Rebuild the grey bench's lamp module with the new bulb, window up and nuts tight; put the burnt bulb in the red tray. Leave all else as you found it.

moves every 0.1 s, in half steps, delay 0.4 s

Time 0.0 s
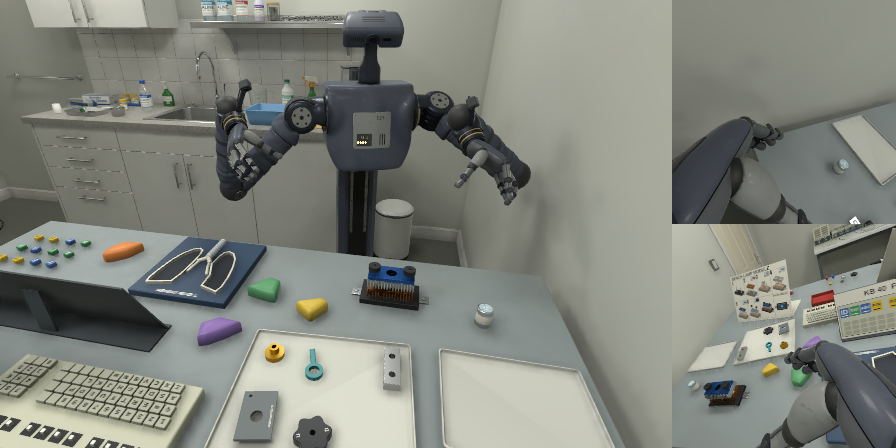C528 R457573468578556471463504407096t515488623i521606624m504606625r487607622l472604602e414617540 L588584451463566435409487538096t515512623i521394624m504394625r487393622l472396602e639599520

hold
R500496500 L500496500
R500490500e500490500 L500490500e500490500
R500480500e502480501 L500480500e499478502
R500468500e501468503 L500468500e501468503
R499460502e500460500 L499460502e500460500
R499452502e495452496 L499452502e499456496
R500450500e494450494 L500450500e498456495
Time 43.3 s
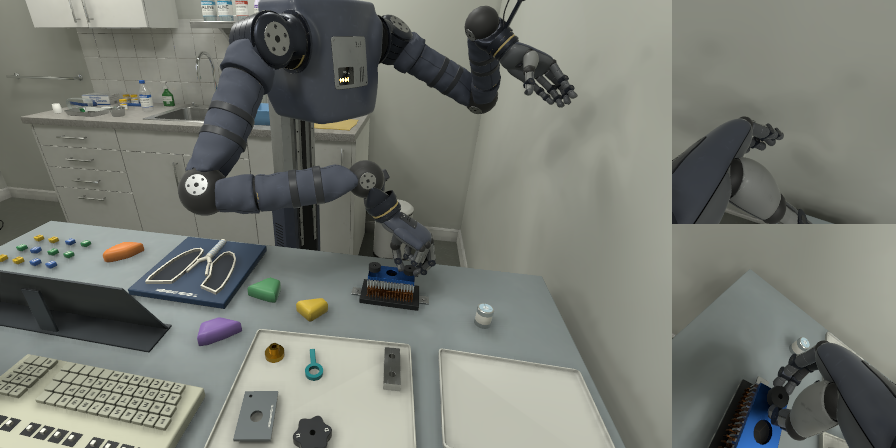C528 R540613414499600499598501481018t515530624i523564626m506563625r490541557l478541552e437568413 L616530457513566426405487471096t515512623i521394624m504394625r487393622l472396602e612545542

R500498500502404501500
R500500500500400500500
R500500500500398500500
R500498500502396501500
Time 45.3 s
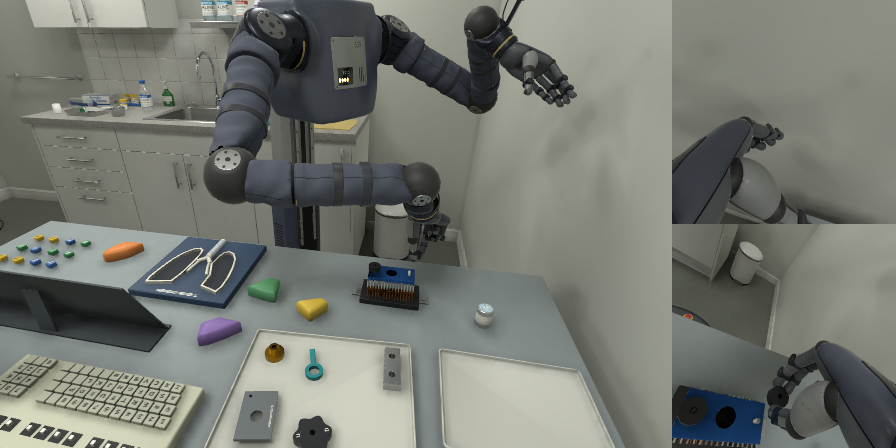C528 R544607419499600500548501587018t515529624i524563626m506562625r490543556l478542551e458553394 L615530457513566426405487471096t515512623i521394624m504394625r487393622l472396602e612545542

R505596510499574497500
R499572502499546497500
R500544500498518499500t501510497i499495498m499496499
R501520498t500503499i500498499m500499499
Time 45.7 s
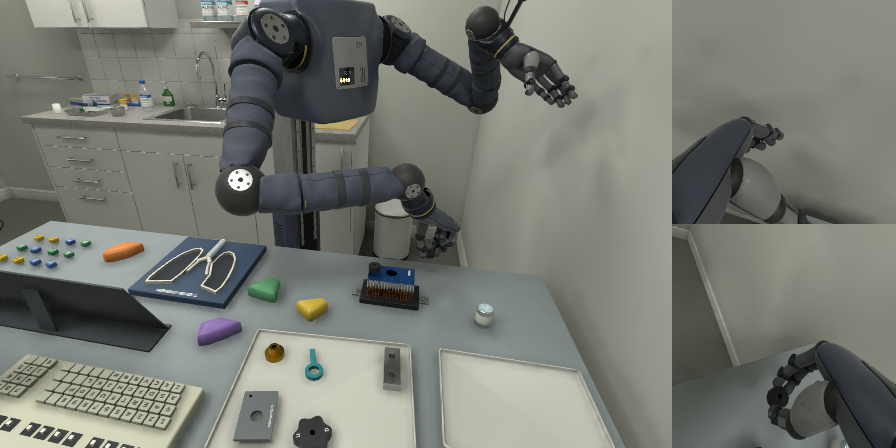C528 R556615433499600501590501544018t515529624i524563626m506562625r490543556l478542551e458564402 L616530458513566426405487471096t515512623i521394624m504394625r487393622l472396602e612545542

R500508500t500499500i500501500m500501500
Rt500498500i500502500m501502500
Rt500497500i500503500m500503500
Rt500496500i500504500m500504500
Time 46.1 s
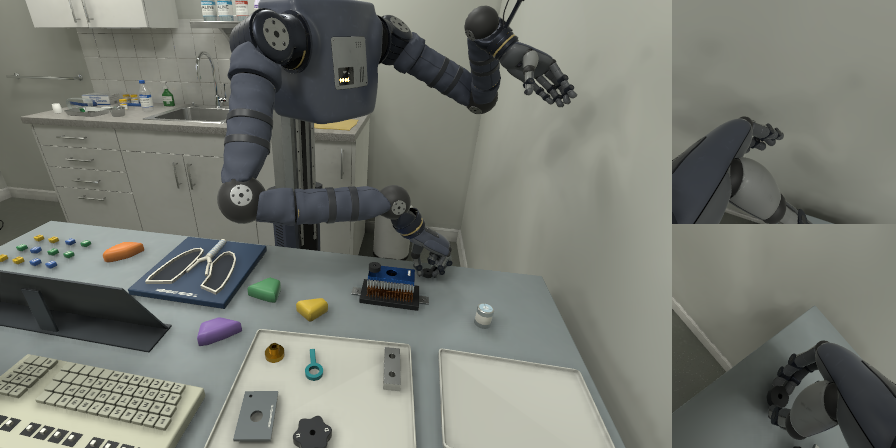C528 R556630434500600501600500510019t515529624i524564625m506563625r490543556l478542551e455573414 L616530458513566426405487471096t515512623i521394624m504394625r487393622l472396602e612545542

Rt500495500i500506500m500507500r500498504l501498503
Rl500499503
Rr500498507l501498505
Rr500500504l500499503
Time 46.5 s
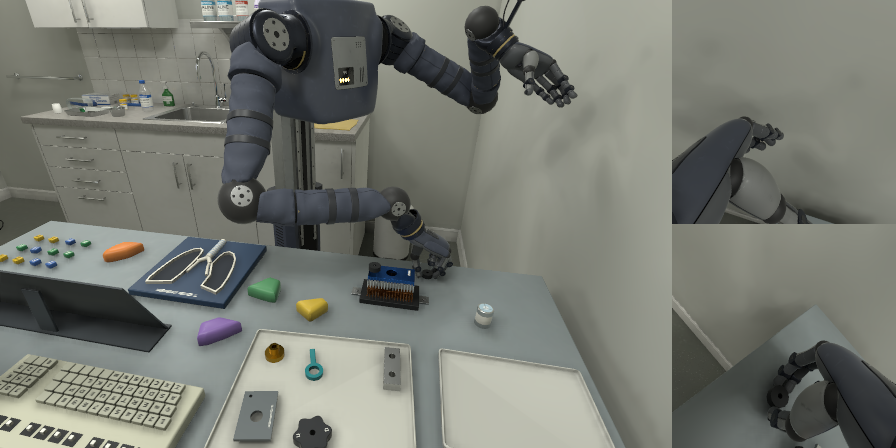C528 R556630434500600500600500510023t514527624i524566625m507565625r490543556l478542551e455574414 L616530457513566426405487471096t515512623i521394624m504394625r487393622l472396602e612545542

Rt501500500r500500504
Rl500500502
Rr500500502
Rr500500502
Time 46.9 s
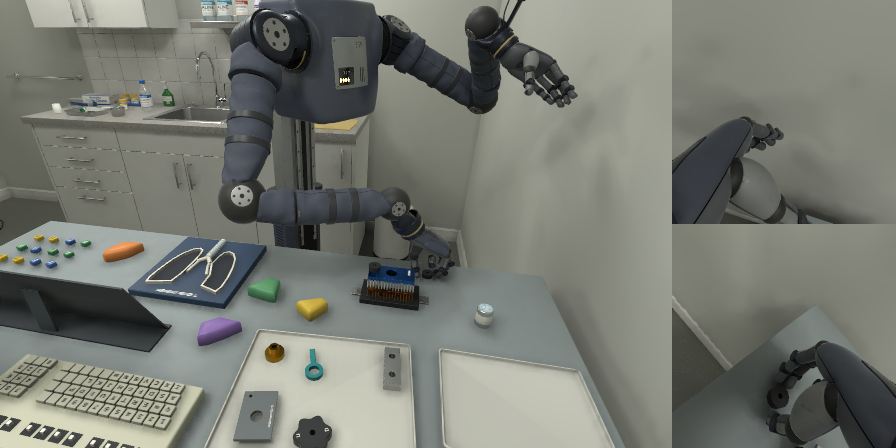C528 R556631434500600500600500510034t514522624i524572625m507572625r490541561l479540555e455574415 L616530457513566426405487471096t515512623i521394624m504394625r487393622l472396602e612545542

Rl500500501
R500494500500506500500t500499500r500499501l500500501
R499460502500538500500
R499422502500574500500t500498500i500501500m500501500
R497404501498592499500l501499501
R493406495497596501500i500501500m500502500
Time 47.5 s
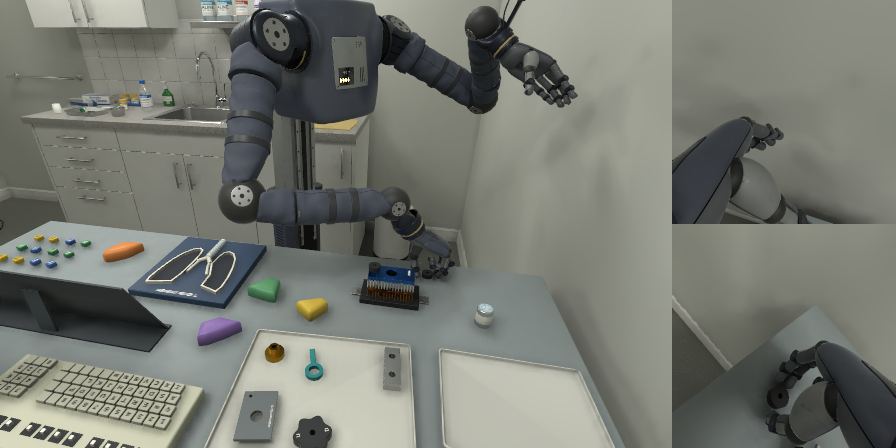C528 R556631434500600500600500510034t515522624i524572625m507572625r490541565l478540558e455574415 L616530457513566426405487471096t515512623i521394624m504394625r487393622l472396602e612545542

R467428484499596502500
R441454470499596502500
R421478461499596502500
R410494459499596502500
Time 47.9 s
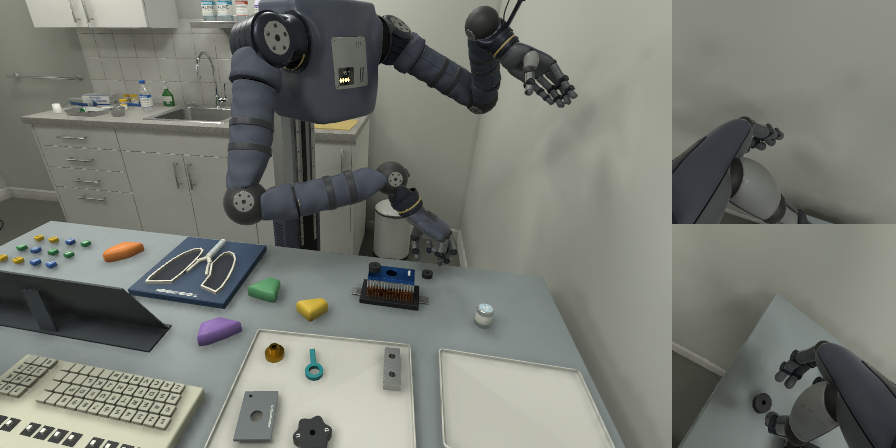C528 R556620434500600501597500474036t515521624i524572625m507572625r490540566l478540559e455581426 L616530457513567426405487471096t515512623i521394624m504394625r487393622l472396602e612545542

R410500459499596502500
R412504460499594502500m500499500e501506551
R422510463499594502500e513506558
R433520468499588502500t500501500i500499500m499500500e531504585
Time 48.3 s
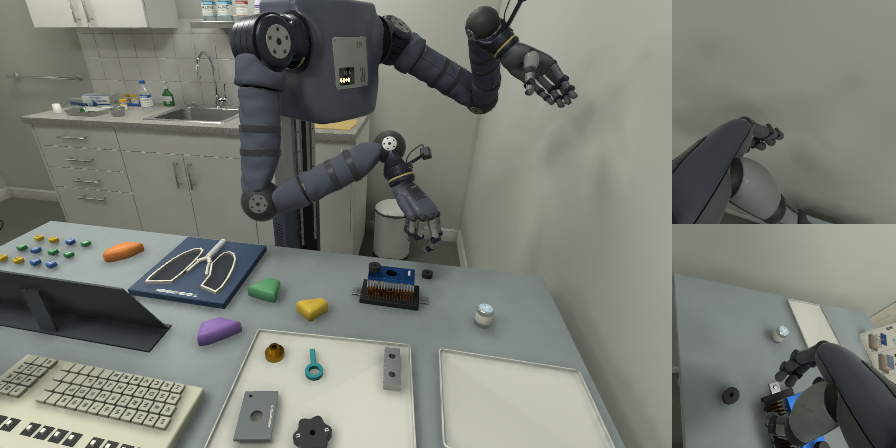C528 R545606428501600501549500413038t515521624i524573626m507574625r490540566l479539560e457587443 L616530457513566426405487471096t515512623i521394624m504394625r487393622l472396602e612545542

R457534483499556504500t500505499i499497499m500498499l500500499e521502571
R482542498499522504500t500503500i500496500m500497500l500501500
R497530501t500511500i500489500m500489500
Ri500490500m500489500
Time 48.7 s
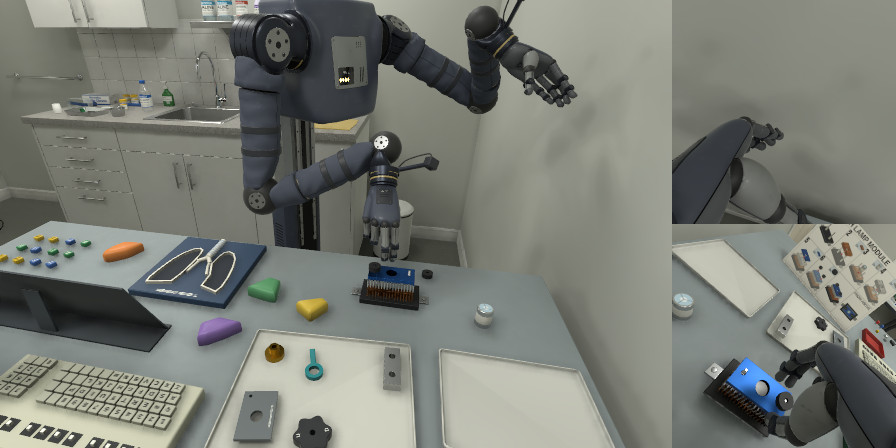C528 R527606420501600501481501402037t515521624i524573626m507573625r490540566l479539560e457588456 L616530458513566426405487471096t515512623i521394624m504394625r487393622l472396602e612545542

Rt500504499i500498499m500499499
Rt501510497i499498498m500499498r500501498l500500498
Rt502517495i499495498m500496498r500500497
R498500499t501515495m500494498l501500497
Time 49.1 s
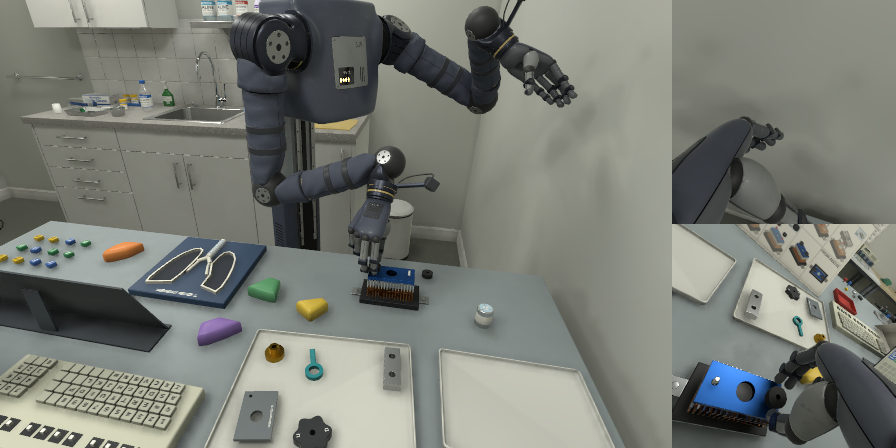C528 R521613418500600500456500410028t515525624i524568625m506569625r490540566l479539559e459589465 L616530458513566426405487471096t515512623i521394624m504394625r487393622l472396602e612545542

Rt501516495i499493498m499494498r500500497
Rt501516495i499492498m499493498r500500497l501500498
Rt501518495i499491498m499492498r500500497l500500498
Rm500493498r500500497l500500498
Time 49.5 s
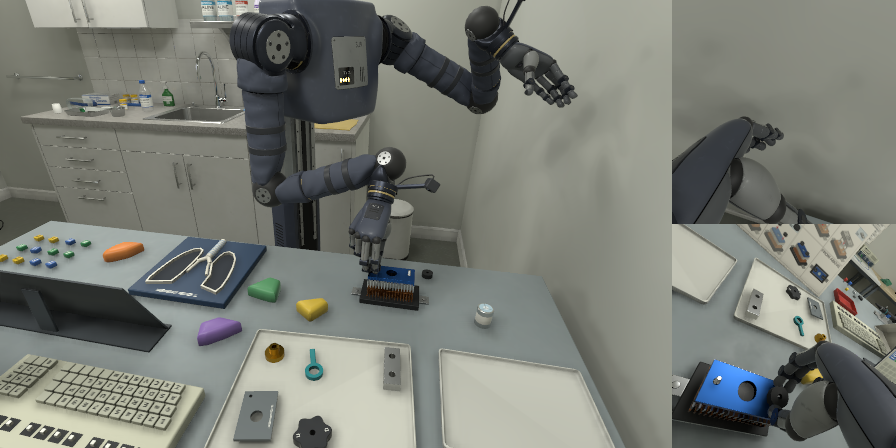C528 R522614418500600500457500410020t515530624i524564624m506565624r490540564l479540558e459589466 L616530458513566426405487471096t515512623i521394624m504394625r487393622l472396602e612545542

R499500497500492500500l500500498
R499500497500454500500r500501497l500500498
R499500497500412500500e401488445
R499500497500392500500t502519494i498493498l500501498
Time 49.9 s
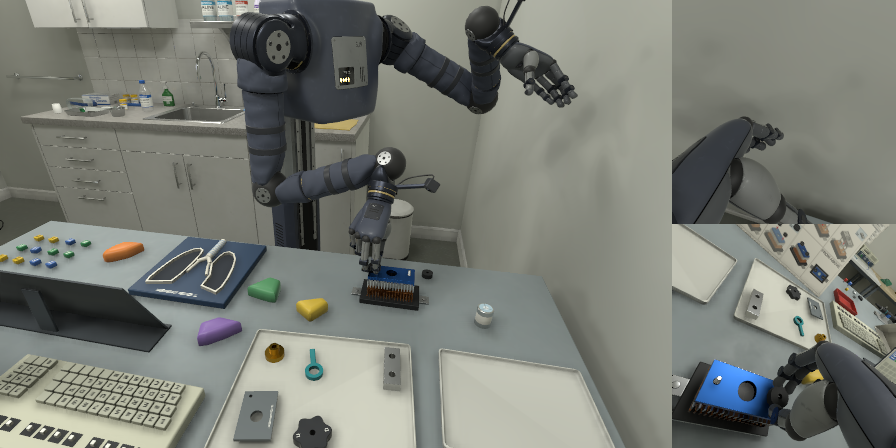C528 R522614418500600500457500410018t515530624i524563625m506564624r491540561l479540555e459589466 L616530458513566426405487471096t515512623i521394624m504394625r487393622l472396602e612545542

R499500497501388498500e377458403
R499500497501388498500r499501499
R501500498500388500500
R500500500500388500500t500519494r499501499l500501499e420404361
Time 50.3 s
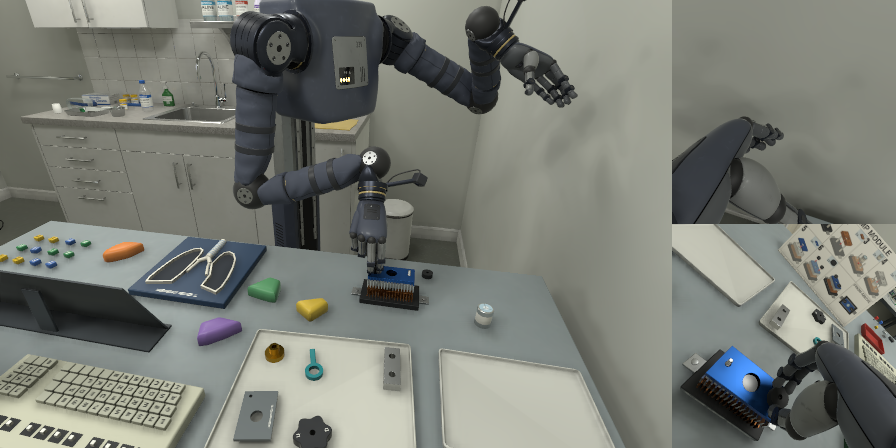C528 R522614418500600500488500401018t515530624i524562625m506563624r491541558l479540553e449588460 L616530458513566426405487472096t515512623i521394624m504394625r487393622l472396602e612545542

R500500500503386499500
R500502500503388499500
R500502500503394499500r500502499
R498500499502402501500
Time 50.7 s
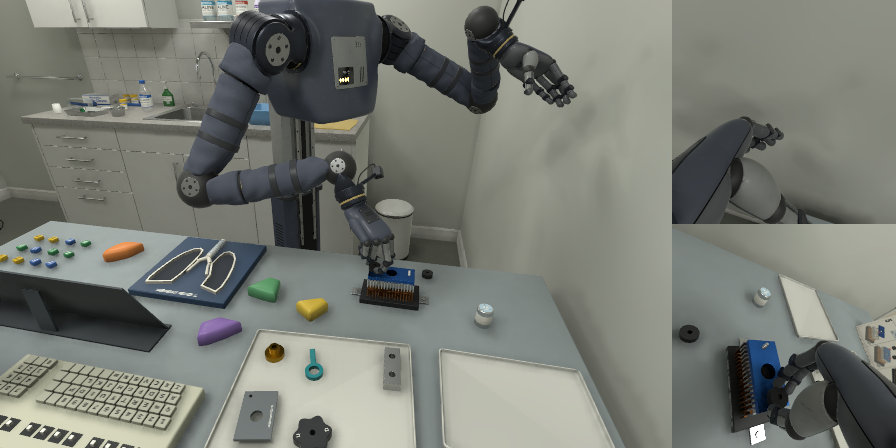C528 R522614418499600499573500431018t516530624i523563625m506563624r490541557l479541552e425576438 L616530458513566426405487472096t515512623i521394624m504394625r487393622l472396602e612545542

R498500499503410499500
R501502498503412499500
R501500498502410501500
R500500500502408501500
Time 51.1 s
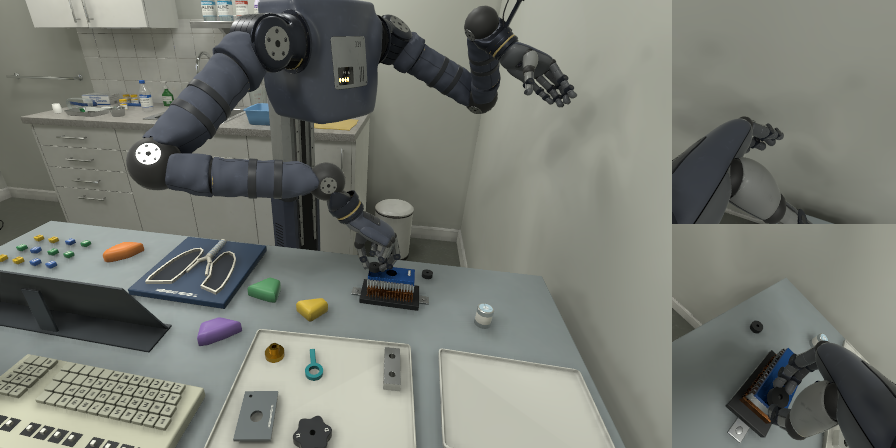C528 R522614418499600499600501505018t516530624i523563625m506564624r490543556l478542551e419554409 L616530457513566426405487471096t515512623i521394624m504394625r487393622l472396602e612545542

R500502500503400499500t499517494
R500502500503394499500t499514496i499493498m500494498
R500500500502408501500t500505498i500497499m500498499
R499500502501432503500t500499500i500501500m500501500
